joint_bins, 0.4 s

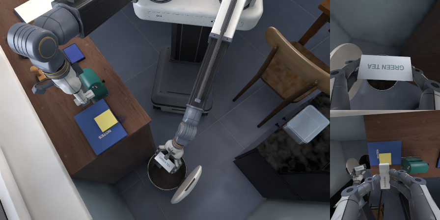R joints 14 108 243 0 -109 121, 662 -319 1071, 0 0 -100, -71 -70 0, 17, tips 0 -18 145, 12 16 147, -12 16 147. L joints -13 66 258 19 -36 56, 767 -45 627, 46 -31 -84, -56 -83 0, 95, tips 0 57 146, 12 -55 147, -12 -55 147. Torso joints 596. Camera 893 -18 1633, -37 -6 -93, -15 99 -1

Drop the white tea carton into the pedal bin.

128 129 128 128 127 128 5 128 128 128 128 128 128 128 128 128 128 129 127 128 127 129 162 128 128 128 128 128 128 128 128 128 96
